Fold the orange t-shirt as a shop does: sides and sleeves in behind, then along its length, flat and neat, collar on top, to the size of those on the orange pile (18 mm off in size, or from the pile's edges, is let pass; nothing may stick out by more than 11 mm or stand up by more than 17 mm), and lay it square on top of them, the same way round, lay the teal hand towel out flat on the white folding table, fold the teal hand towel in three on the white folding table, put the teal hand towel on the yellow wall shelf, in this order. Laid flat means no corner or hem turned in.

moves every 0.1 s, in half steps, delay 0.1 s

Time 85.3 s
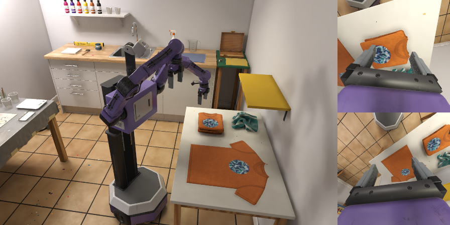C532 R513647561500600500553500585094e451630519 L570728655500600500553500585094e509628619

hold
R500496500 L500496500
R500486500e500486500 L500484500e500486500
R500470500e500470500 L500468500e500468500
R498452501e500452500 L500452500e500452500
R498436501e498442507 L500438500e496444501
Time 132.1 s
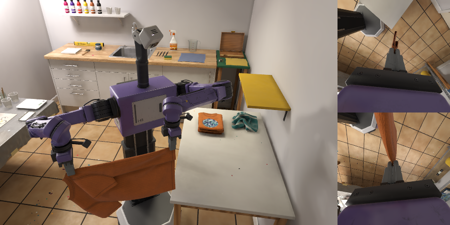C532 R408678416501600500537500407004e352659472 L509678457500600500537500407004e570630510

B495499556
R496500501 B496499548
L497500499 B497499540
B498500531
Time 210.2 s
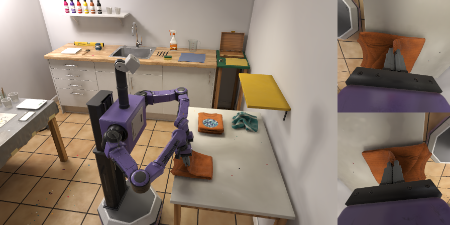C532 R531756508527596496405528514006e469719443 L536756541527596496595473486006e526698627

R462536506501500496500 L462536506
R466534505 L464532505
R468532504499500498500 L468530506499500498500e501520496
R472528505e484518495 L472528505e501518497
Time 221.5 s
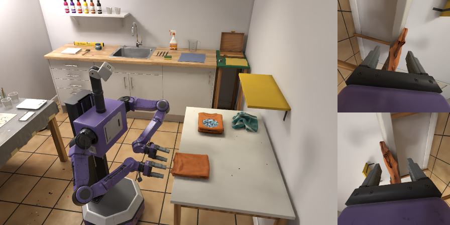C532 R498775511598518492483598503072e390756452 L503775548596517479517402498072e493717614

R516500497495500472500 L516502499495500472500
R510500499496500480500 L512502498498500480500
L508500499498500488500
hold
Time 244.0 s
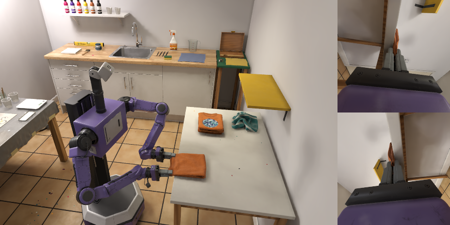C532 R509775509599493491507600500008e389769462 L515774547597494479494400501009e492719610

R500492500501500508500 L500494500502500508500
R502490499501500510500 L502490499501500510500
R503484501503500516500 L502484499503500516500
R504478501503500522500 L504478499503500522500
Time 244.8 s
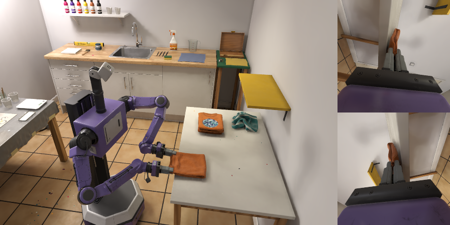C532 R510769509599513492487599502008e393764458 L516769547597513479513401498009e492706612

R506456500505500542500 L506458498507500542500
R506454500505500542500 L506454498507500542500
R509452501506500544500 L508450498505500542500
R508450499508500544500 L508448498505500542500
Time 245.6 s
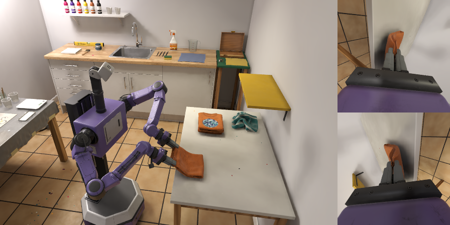C532 R513754508582557494444582509008e409745454 L519754546580557482557418491008e487687630

R505442503506500544500 L506442498505500542500
R504440501508500544500 L504440499505500542500
R503438501508500544500 L504438499505500542500
R502438499508500544500 L502438499506502544500
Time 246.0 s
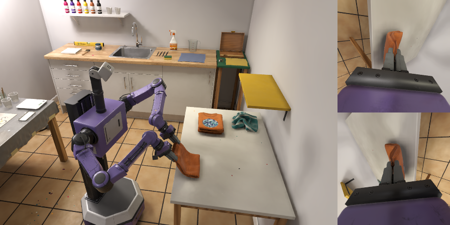C532 R514745508566575497425566511008e419734456 L520744546564575484574434489008e485684636

R498436501507500542500 L499438498506502544500
R498436501507500542500 L496436499506500544500e495490491
R494434502505498542500 L492436501507500542500
R490434501505498542500 L487434500507498540500
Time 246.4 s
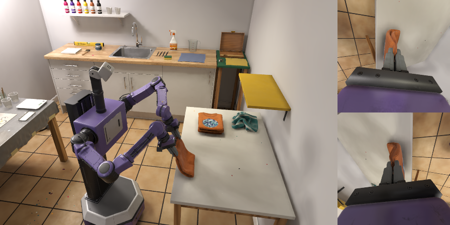C532 R514734508546589500412546513008e427721461 L520734546544589487588454487008e484681636

R486432502505498541500 L484434501507498540500
R482432504506498538500 L477434501505498541500
R478434503505498536500 L473436502504498539500
R475438502505498534500 L471440501503496535500
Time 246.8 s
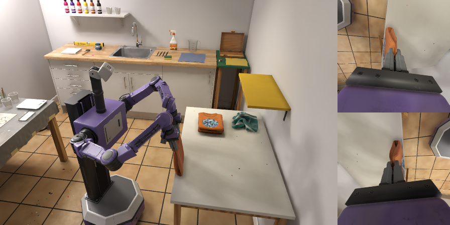C532 R512724508525597503404524513008e432707467 L517724546523597490596476486008e482679633

R477446501505498528500 L473446500503496528500e492486475
R480454502504498524500 L477454501504496524500
R486466502504498518500 L482466502504498518500
R490476501502498512500 L488478502502498514500
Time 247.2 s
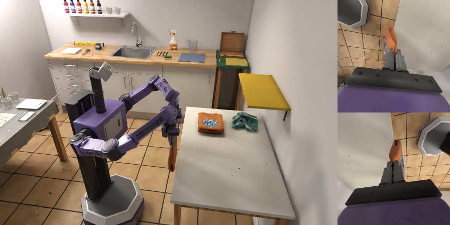C532 R508715509509599506401508512008e434696474 L513715546507599492599492488008e481676629

R494486500 L492488501
hold
hold
hold
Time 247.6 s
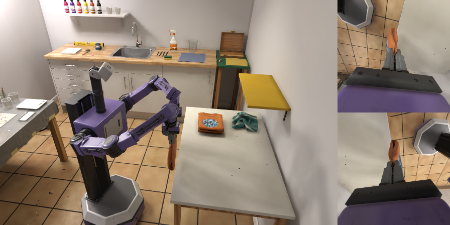C532 R507713509505600507401504511008e434693476 L512713546503600493599496489008e480675627

hold
hold
hold
hold
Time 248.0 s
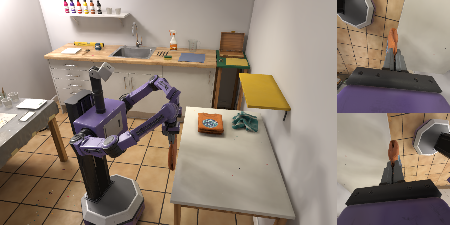C532 R507713509505600506401504511008e434693476 L512713546503600493599496489008e480675627

hold
hold
hold
hold
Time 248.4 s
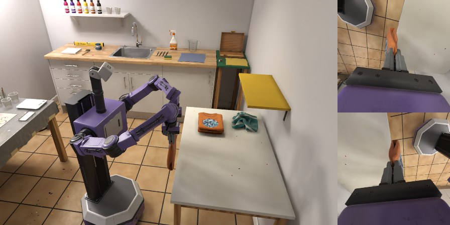C532 R507713509505600506401504511008e434693476 L512713546503600493599496489008e480675627

hold
hold
hold
hold
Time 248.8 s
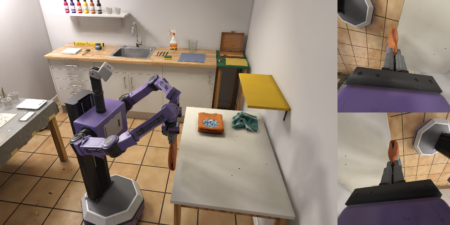C532 R507713509505600506401504511008e434693476 L512713546503600493599496489008e480675627

hold
hold
hold
R496498499501498502500 L493498498
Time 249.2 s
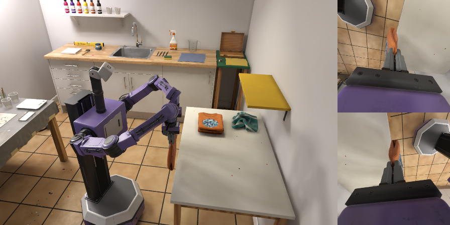C532 R507713509505600506401504511008e434693476 L512713546503600493599496489008e480675627

R488498495 L484498497500498500500
R476498491499494503500 L470496491501496502500
R464496486499492503500 L455496485501492502500
R450494482499490503500 L439494480499490503500
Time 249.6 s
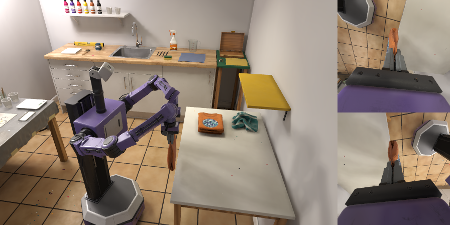C532 R505713508504600506401503510008e433692475 L509713546503600493599497490008e479674627

R441492479499488503500 L425494476499486503500
R436492479499486504500 L416492475499486503500
R432492478499484504500 L412492474499484504500e479476492
R431492476499484504500 L411492472499484504500e479478488
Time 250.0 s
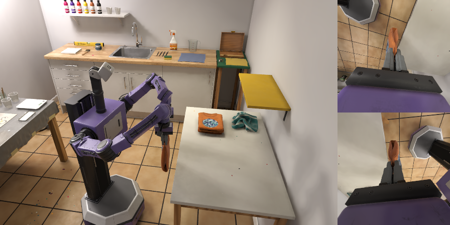C532 R496712505502600506400502503008e428692468 L497712542502600493600498497008e476670626

R431492476499484504500 L411494472499484504500
R431492474499484504500 L411492472499486504500
R431492474499484504500e447488460 L411492472499486504500
R429492477499484504500e444484463 L411492472499486504500
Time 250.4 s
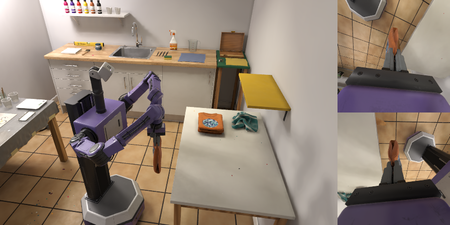C532 R485711501500600505400500494008e421692461 L483711537501600493600500506008e472666624

R431492476499486504500e441480467 L411492472499484504500
R431492476499486504500e440484469 L411494472499484504500
R431492476499484504500e439482474 L411492472499484504500
R431492476499484504500e438482476 L411492472499484504500
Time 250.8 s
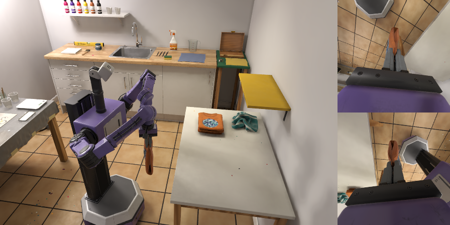C532 R474709497498600505401498486008e411689455 L469710533499600492599502515008e467662621

R431492476500484506500 L411492472499486504500
R431492476499484504500 L411492472499486503500
R431492476499484504500 L411494472499484503500
R431492476499484504500e434488484 L411494472499484503500e462482472
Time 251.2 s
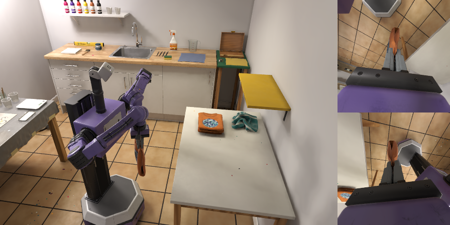C532 R463708493495600504403496477008e401687451 L454708528498600492597503523008e461658617

R431492476499486504500e432486486 L411492472497484505500
R431492476499484504500e429484489 L411492472497484505500
R431492476499484504500e430488491 L413492471497484505500
R431492476499484504500e429488494 L411494472499486504500
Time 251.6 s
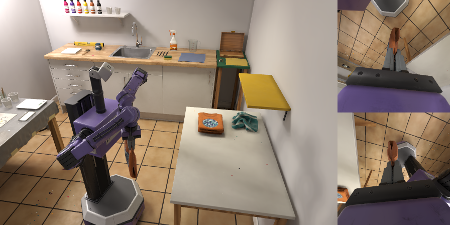C532 R452707489493600503405494468008e390686448 L440707523497600491595506532008e455655612

R431492474499486504500e430490497 L411492472499486504500
R431492476499486504500 L411492472499486504500e465496463
R431492476499484504500 L413492471499484503500e469500462
R433492475499484504500 L413494471499484504500e474504460
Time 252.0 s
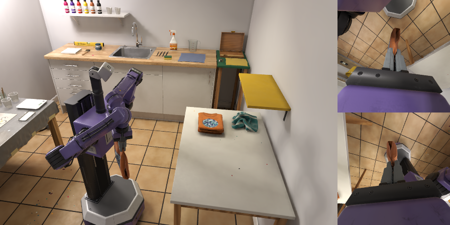C532 R441706485490600502408492461008e379684448 L425706519496599490592507539008e447653607

R436492477499484504500 L415494473499484504500e478506459
R441492479499486504500 L423494477499486504500e478506463
R450494482499488504500 L434494479499488503500e476504470
R462494487 L451496484499492503500e480504477
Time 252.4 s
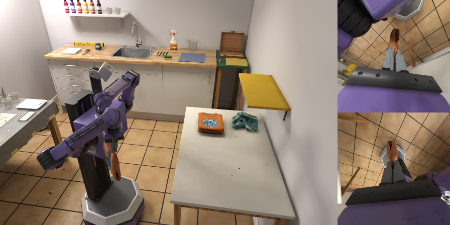C532 R430705481488599501412490453008e369685447 L412705514495599490588509547008e443654600

R474496492499494503500 L465496490e488504483
R486498496 Le497504490
L491498499498498501500
hold
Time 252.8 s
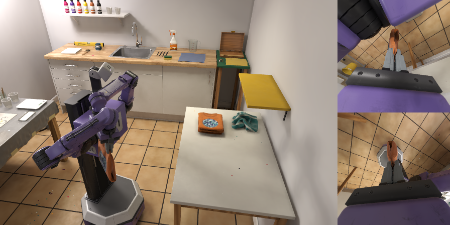C532 R426704479487599501414489450008e364685448 L407705513495599489586510549008e441654597

L500500500
hold
hold
hold
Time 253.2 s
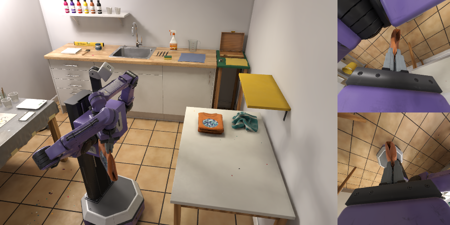C532 R426704479487599500414489450008e364685448 L406705513495599489586510550008e440654597

hold
hold
hold
hold
hold
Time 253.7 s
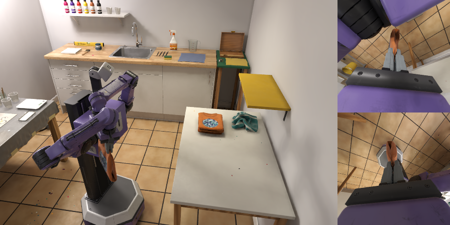C532 R426704479487599500414489450008e364685448 L406705513495599489586510550008e440654597

hold
hold
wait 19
B500500502
B502500507
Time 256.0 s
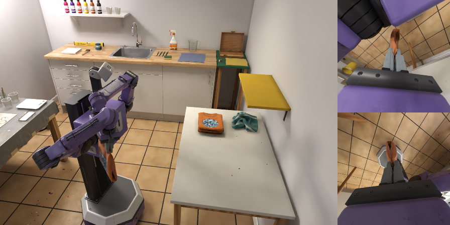C532 R426704479487599500414489450008e364685448 L406705513495599489586510550008e440654597

B504500517
B507500527
B509500538
B511500546
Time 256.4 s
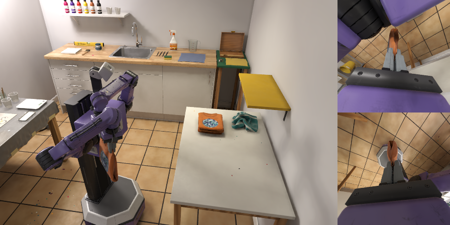C532 R431704480487599500416489447008e370685447 L410705513495599488584510553008e441654599

R503500501 B513501555
B515501562
B517501568
B518501573
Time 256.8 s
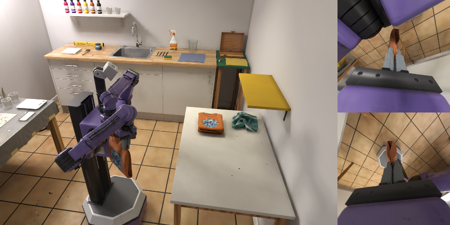C532 R449704487487599498425489435008e394685445 L424705516497599488575510565008e442654605

B520501579
R501498502 B520502584
L501500504 B521502587
R501498504 B521502588
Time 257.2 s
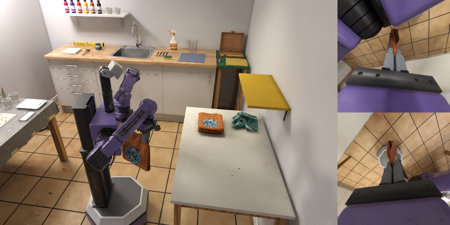C532 R474704501488599495440489420008e429685448 L443705524500599487560510580008e442654615

B522502587
B522502588
B521502586
B520502582
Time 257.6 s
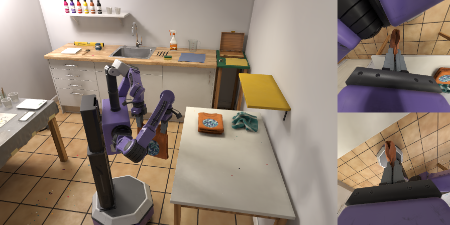C532 R498704524489599492462489408008e468685462 L463705539503599488538510592008e438654627

R498500501 L498498501 B519502578
B518502572
B517501566
B515501558
